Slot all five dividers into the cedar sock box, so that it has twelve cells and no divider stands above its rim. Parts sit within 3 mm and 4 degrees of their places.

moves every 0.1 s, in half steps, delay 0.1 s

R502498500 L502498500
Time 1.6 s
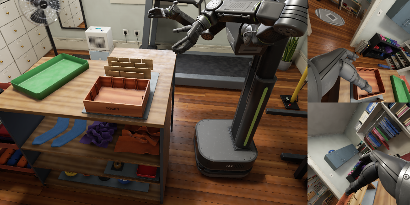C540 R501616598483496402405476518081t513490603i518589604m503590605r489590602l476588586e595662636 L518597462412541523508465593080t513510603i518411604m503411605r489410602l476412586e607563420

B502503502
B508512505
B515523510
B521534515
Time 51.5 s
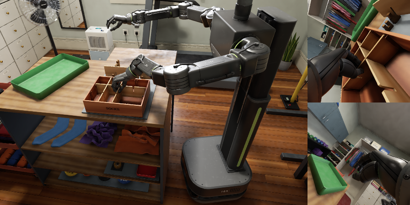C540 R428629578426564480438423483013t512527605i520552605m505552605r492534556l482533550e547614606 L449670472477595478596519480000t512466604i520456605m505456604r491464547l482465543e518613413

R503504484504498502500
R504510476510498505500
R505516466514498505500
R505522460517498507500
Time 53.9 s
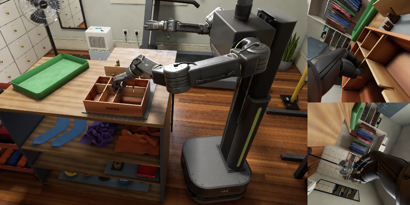C540 R488646632457523587410487459013t512527605i520552605m505552605r492534556l482533550e603642601 L449670472477595478596519480000t512466604i519456605m505455605r491464547l482465543e518612413

R550474534523514488500
R529484518513508493500
hold
R504496500502502500500
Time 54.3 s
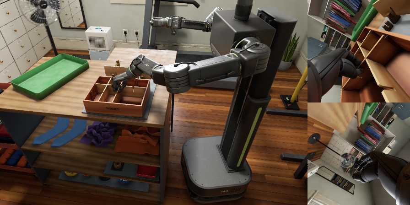C540 R496642638465515592407499464013t512527605i520552605m505552605r492534556l482533550e607640601 L449670472477595478596519480000t512466604i519456605m504455605r491464547l482465543e518613413

hold
hold
R502498498
hold
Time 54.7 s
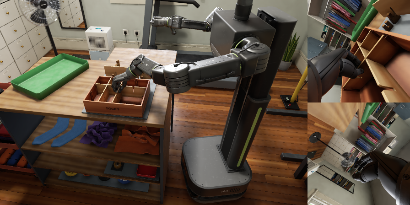C540 R496642638465514593406499465013t512527605i520552605m505552605r492534556l482533550e607640600 L449670472477595478596519480000t512466604i519456605m504455605r491464547l482465543e518613413

Re499480510
Re503462518
Re502448524
R504500496t500497500i500503500m500503500e502450522 Lt503481492i498512495m500509495
R517508493498502500500t500496500i500504500e510474507 Lt501495499i499503499m500502499
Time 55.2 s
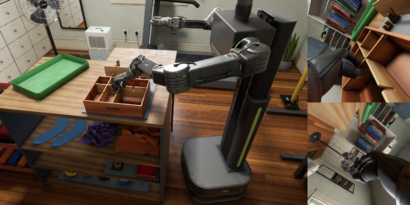C540 R496642639465514593406499465013t512527605i520552605m505552605r492534556l482533550e608633604 L449670472477595478596519480000t512466604i519456605m504455605r491464547l482465543e518612413

R533516490496504500500i500503500m500503500e525502488 Lt500501500i499499500m500499500
R555530488492508499500e544518471 Lt500501500i499498500m500498500
R575542484488510499500 L502496498t500502500i500498500m500498500
R592552481486512499500 L502480498i500498500m500498500
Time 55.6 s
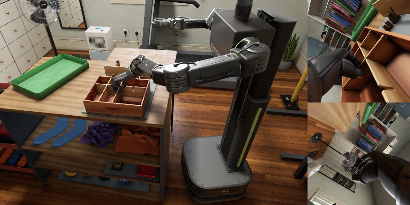C540 R502646637468517593405498468020t512523605i520555605m506556605r492534556l482533550e615634600 L449670472477595477596519480002t512469604i520454606m505453605r491464547l482465543e518612413

R604560478484512497500 L504458496t500507500i499492500m500494500r500500501l500500501
R610564478482514497500 L509434489504502502500t500508500i500491500m500492500r500501504l501503503
R612564478482514497500 L518422473508508505500i500493500r500501503l500501503
R612566476482514499500 L534426448513518511500r500501505l500501505
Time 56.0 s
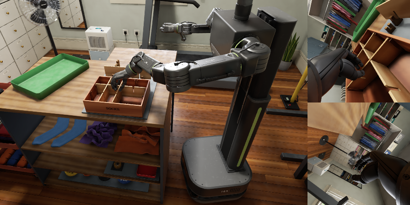C540 R520657634475526593403496475020t512523605i520555605m506556605r492534556l482533550e629638587 L450663471476595479596520480016t512475604i519446606m505447605r491465549l482466544e519608409

R610566474482514499500 L548434423521526518500r500500503l500500504e560474370
R607570470482514499500 L559442408524532522500t501500500
R599576465482516499500 L566444403526534522500r500500502l501501502
R589582461482516499500 L566448403526534522500l500500501
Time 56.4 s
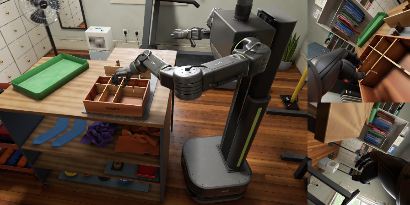C540 R538669629482536592402495483020t512523605i520555605m506556605r492534556l482533550e640641570 L457652460464593494589532469020t512477604i519445606m505445605r491465553l482467549e531605385

R580590454482518499500 L565448405526534522500
R566596447480516498500e516530399 L563450404526536522500m501500500r500501501
R555600440480516500500e505534402 L564450402526536522500
R541602435482516501500e496532413 L564448402526536522500
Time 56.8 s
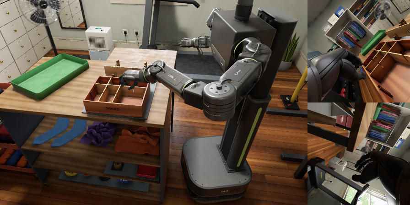C540 R552685621491546588400494493020t512523605i520555605m506556605r492534556l482533550e644646552 L467643444453587516576549458019t513477604i519445606m505445605r492466555l482467550e554606366

R531604430482518501500e490532425 L561450406527534520500
R524606428482518501500e487528435 L557454414525532520500
R520608427482516503500e482528444 L548458425523528518500
R516608427482516503500e482526452 L537468441519520513500
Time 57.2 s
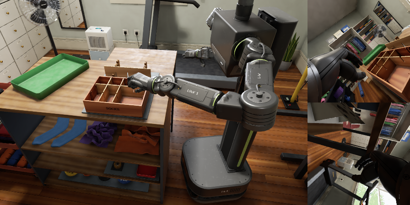C540 R557703609500555584400493504020t512523605i520555605m506556605r492534556l482533550e641652539 L477634429448577537561564452019t513477604i519445606m506445605r492466555l482467550e574600358

R516606427484516503500e481522462 L525478460513514509500
R516606427484516503500e482520477 L514490479e520496496
R515604429484514503500e484518493
R515596435484514501500e487516511
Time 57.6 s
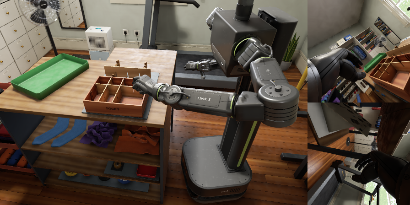C540 R560721596506562578401492514020t512523605i520555605m506556605r492534556l482533550e638656534 L481630423447571547553570453019t513477604i519445606m506445605r492466555l482467550e579598357

R512582445486512501500e488514523 L500498502500502500500
R511562459488510501500e492510529
R508542473e494506530
R505524486e496504522
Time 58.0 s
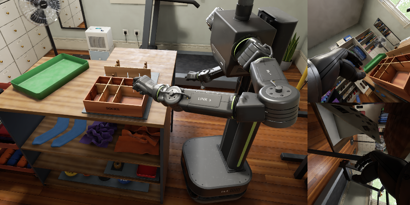C540 R562735587511568573403492522020t512523605i520555605m506556605r492534556l482533550e636658538 L481630422448571548553570453019t513477604i519445606m506445605r492466555l482467550e579598357

L502500502
hold
hold
hold
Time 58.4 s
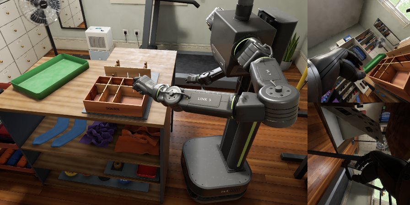C540 R563737585511569572403493522020t512523605i520555605m506556605r492534556l482533550e636658539 L481631422448571548553570453019t513477604i519445606m506445605r492466555l482467550e579598357

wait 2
R502500504 L500498504
R500502506 L498498506
hold
L500498504
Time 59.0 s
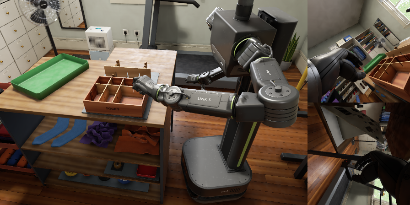C540 R563737586511569572403493522020t512523605i520555605m506556605r492534556l482533550e636658540 L481631423448571548553570452019t513477604i519445606m506445605r492466555l482467550e578598358

hold
hold
B499499501
B497495502
R502500502 B495489504
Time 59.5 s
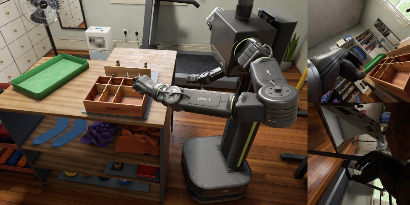C540 R563737587511568572403493522020t512523605i520555605m506556605r492534556l482533550e636658541 L481631423448571548553571453019t513477604i519445606m506445605r492466555l482467550e579598358

B491482507
B488476510
B485470513
B483464515
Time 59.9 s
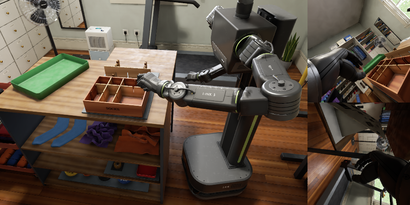C540 R564737596509569572402493519020t512523605i520555605m506556605r492534556l482533550e638658552 L487630430447571546554570454019t513477604i519445606m506445605r492466555l482467550e586598368

B480459517
B477454519
B475449521
B474446522
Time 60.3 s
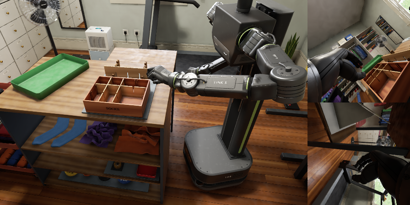C540 R565737614505569573401493514020t512523605i520555605m506556605r492534556l482533550e642658575 L498631444444571543557571457019t513477604i519445606m506445605r492466555l482467550e600598388

B473443524
B471440525
B470437526
B469435526
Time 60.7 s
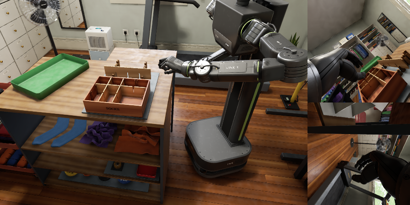C540 R564737638500569573400493506020t512523605i520555605m506556605r492534556l482533550e644658605 L510631464441571539560571462019t513477604i519445606m506445605r492466555l482467550e617598415

B469435527
B469435527
B469435527
B469436526
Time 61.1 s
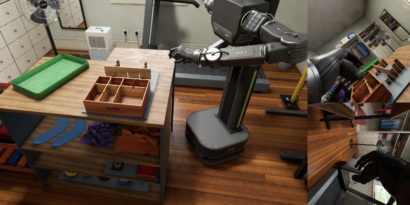C540 R562737665494569572400493498020t512523605i520555605m506556605r492534556l482533550e644658638 L522630487438571534563571467019t513477604i519445606m506445605r492466555l482467550e633598447

B470438526
B471441525
B473443523
B475447522
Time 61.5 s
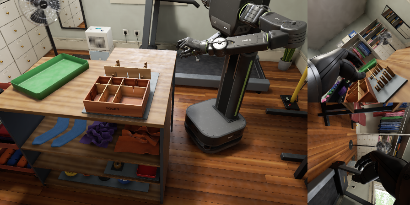C540 R558737689488569572401493491020t512523605i520555605m506556605r492534556l482533550e642658668 L532630508436571529565571472019t513477604i519445606m506445605r492466555l482467550e645598477

B476451520
B478456518
B481460516
B483466515
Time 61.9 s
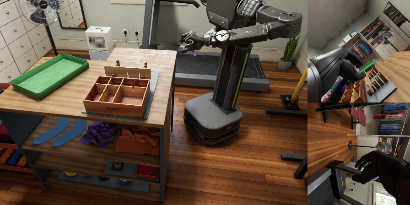C540 R554737707484569571401493485020t512523605i520555605m506556605r492534556l482533550e639658690 L538630525434571525566570475019t513477604i519445606m506445605r492466555l482467550e652598500

B486472512
B489478509
B492484507
B495490504
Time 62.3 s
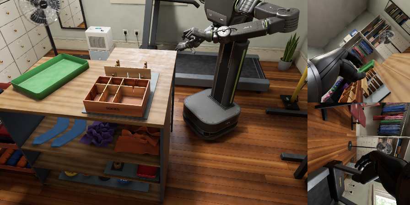C540 R551737716482569570402493482020t512523605i520555605m506556605r492534556l482533550e637658702 L541630534433571523567570477019t513477604i519445606m506445605r492466555l482467550e656598512

B498495502
B500496506
B500492514
B500485523
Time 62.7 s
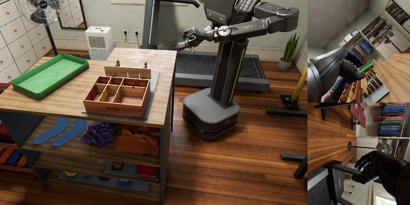C540 R549737716481569570402493480020t512523605i520555605m506556605r492534556l482533550e636658704 L542631534433571522568571478019t513477604i519445606m506445605r492466555l482467550e657598514

B500478532
B501472541
B501466549
B501462557
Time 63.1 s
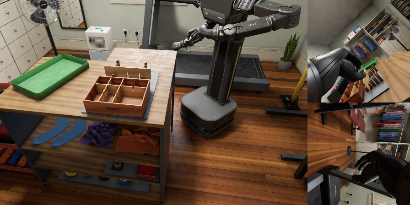C540 R534737717472569567405493468020t512523605i520555605m506556605r492534556l482533550e620658715 L549630535431571513570570487019t513477604i519445606m506445605r492466555l482467550e666598530

B502458563
B502454569
B503451574
B503449577
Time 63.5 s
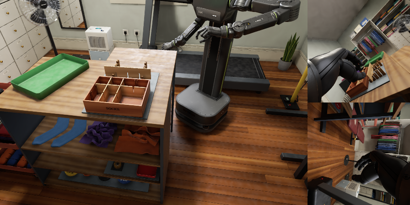C540 R510737712459569560414493449020t512523605i520555605m506556605r492534556l482533550e594658728 L562630537429571499571571502019t513477604i519445606m506445605r492466555l482467550e678598556

B503447579
B503446581
B503445581
B503446580
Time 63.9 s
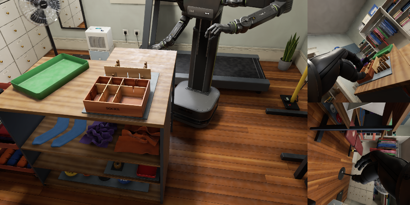C540 R482737700446569548429493430020t512523605i520555605m506556605r492534556l482533550e561658737 L576630543432571482568571519019t513477604i519445606m506445605r492466555l482467550e683598590

B503448579
B503450576
B503452571
B502455566
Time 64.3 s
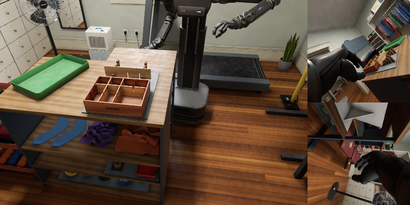C540 R460737683436569535447493416020t512523605i520555605m506556605r492534556l482533550e528658737 L587630552438571467562571534019t513477604i519445606m506445605r492466555l482467550e681598622

B501460560
B501465553
B501470545
B501475537
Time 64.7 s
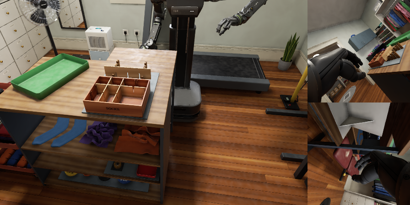C540 R447737668431569524461493408020t512523605i520555605m506556605r492534556l482533550e505658732 L593630560444571457556570544019t513477604i519445606m506445605r492466555l482467550e675598644

B500481528
B500487519
B500493510
hold
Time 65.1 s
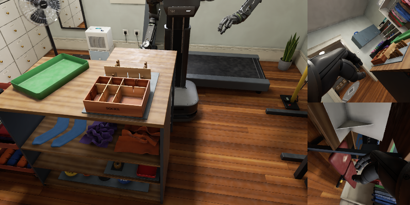C540 R442737662430569519467493406020t512523605i520555605m506556605r492534556l482533550e497658729 L595630563447571454553570547019t513477604i519445606m506445605r492466555l482467550e671598652

hold
hold
hold
hold
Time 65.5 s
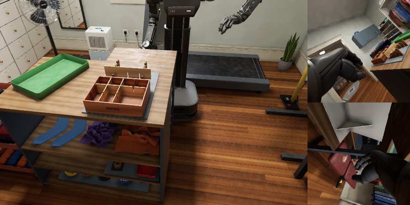C540 R442737662430569519467493406020t512523605i520555605m506556605r492534556l482533550e497658730 L596631562447571454553570547019t513477604i519445606m506445605r492466555l482467550e671598652

hold
R498504500 L498502502
R500510500e500510500 L498510502e500510500
R500518500e500518500 L498518502e500518500
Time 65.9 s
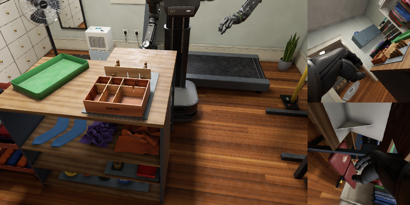C540 R442738662430569519467493406020t512523605i520555605m506556605r492534556l482533550e497659729 L595631563447571454553571547019t513477604i519445606m506445605r492466555l482467550e671598652

R500526502e500528502 L498526500e500528500
R498534502e500534502 L498532500e500536500
R498542502e500544500 L498540500e500544500
R498550500e500550500 L498548502e500550500
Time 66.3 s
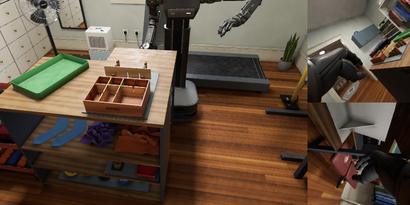C540 R442743662430569519467493406020t512523605i520555605m506556605r492534556l482533550e496664730 L595636562447571454553570547019t513477604i519445606m506445605r492466555l482467550e671604652

R500558500e500556498 L498556502e500554500
R500564500e500560496 L498564502e500560498
R498564500e500560496 L498564502e500560498
R498562500e500558496 L498562500e500560500
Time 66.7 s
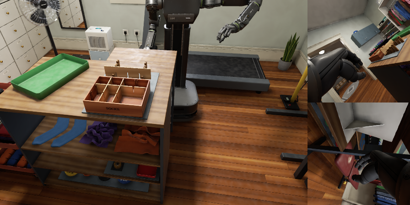C540 R442753662430569519467493406020t512523605i520555605m506556605r492534556l482533550e496674729 L595647563447571454553570547019t513477604i519445606m506445605r492466555l482467550e671614652

R498556502e500554498 L498554500e500556500
R500554502e500552500 L498552500e500552500
R500554502e500552500 L498550502e500552500
R500554500e500552500 L498552502e500552500
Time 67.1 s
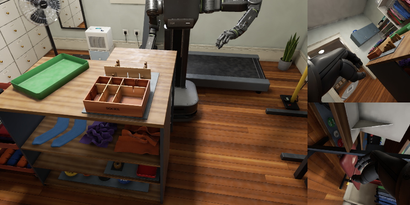C540 R442763662430569519467493406020t512523605i520555605m506556605r492534556l482533550e497683729 L595657562447571454553570547019t513477604i519445606m506445605r492466555l482467550e671623652

R498552500e500552500 L498550502e500552500
R498552500e500552500 L500552502e500552500
R498552502e500552502 L500550502e500552500
R500554502e500554500 L498552500e500554500
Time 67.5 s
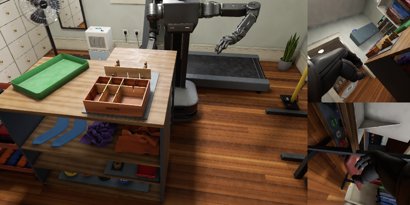C540 R442772662430569519467493406020t512523605i520555605m506556605r492534556l482533550e496692729 L595666563447571454553570547019t513477604i519445606m506445605r492466555l482467550e671632652

R500552500e500552502 L498550500e500554500
R500552500e500552500 L498550500e500552500
R500550500e500552500 L498550502e500552500
R498554502e500552500 L498554502e500554500
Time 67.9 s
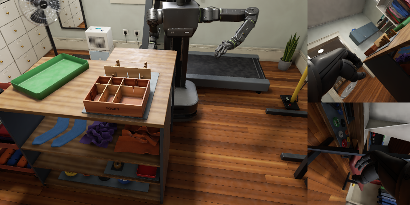C540 R442781662430569519467493406020t512523605i520555605m506556605r492534556l482533550e496701729 L595674562447571454553570547019t513477604i519445606m506445605r492466555l482467550e671641652

R498554502e500554500 L498552502e500554500
R498554500e500554500 L498552502e500552500
R500552500e500552502 L498550500e500552500
R500554500e500554500 L498552500e500554500
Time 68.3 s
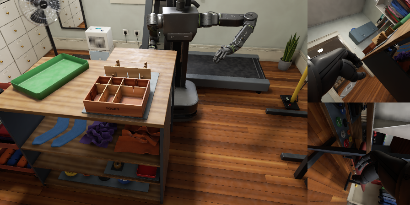C540 R442790662430569519467493406020t512523605i520555605m506556605r492534556l482533550e496710729 L595684563447571454553570547019t513477604i519445606m506445605r492466555l482467550e671650652

R500554500e500554500 L498552500e500554500
R500556500e500554500 L500554502e500554500
R500554500e500552500 L500552502e500552500
R498552502e500550500 L498550502e500552500
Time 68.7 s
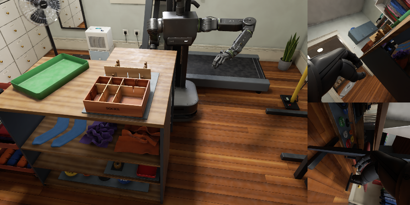C540 R442799662430569519467493406020t512523605i520555605m506556605r492534556l482533550e496720729 L595693563447571454553570547019t513477604i519445606m506445605r492466555l482467550e671659652

R498548502e500550502 L498548500e500550500
R498550500e500552502 L498550500e500552500
R500556500e500556500 L498554500e500556500
R500558500e500556500 L498556502e500556500
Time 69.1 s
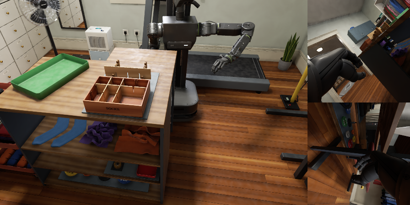C540 R442808662430569519467493406020t512523605i520555605m506556605r492534556l482533550e496728729 L595702562447571454553570547019t513477604i519445606m506445605r492466555l482467550e671668652

R500556500e500554500 L500554502e500554500
R500552500e500552500 L500550502e500552502
R500552500e500552500 L498550500e500552500
R500552502e500552500 L498552500e500554500
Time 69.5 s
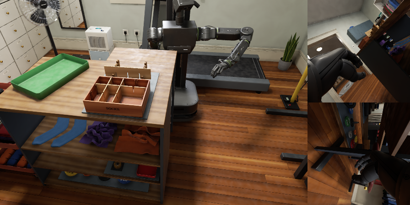C540 R442817662430569519467493406020t512523605i520555605m506556605r492534556l482533550e496738729 L595711563447571454553570547019t513477604i519445606m506445605r492466555l482467550e671677652

R498552502e500552500 L498552500e500552500
R498552502e500552500 L500550502e500552500
R500552500e500552500 L500550502e500552500
R500552500e500552500 L498550502e500552500
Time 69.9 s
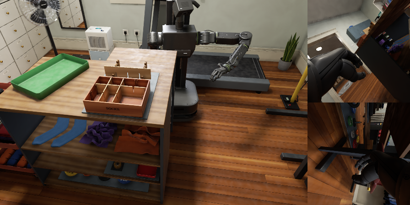C540 R442826662430569519467493406020t512523605i520555605m506556605r492534556l482533550e496746729 L595720563447571454553570547019t513477604i519445606m506445605r492466555l482467550e671686652

R500550500e500552500 L498548500e500550500
R500546500e502550504 L498544500e500548500
R500538500e502544506 L498538500e500544502
R500530500e502536504 L498530502e500534502
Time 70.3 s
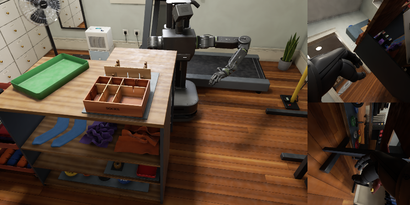C540 R442834662430569519467493406020t512523605i520555605m506556605r492534556l482533550e497755729 L595728562447571454553570547019t513477604i519445606m506445605r492466555l482467550e671695652

R498522500e500524502 L500520502e500524502
R498514500 L500512502
hold
R500504500
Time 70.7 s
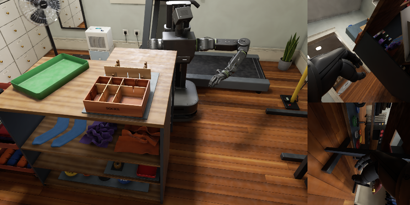C540 R442837662430569519467493406020t512523605i520555605m506556605r492534556l482533550e497758730 L595730563447571454553570547019t513477604i519445606m506445605r492466555l482467550e671698652

hold
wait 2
R499496486502500504500e486506497
R499488466503498508500e469514490
R499478438507496517500e446524476
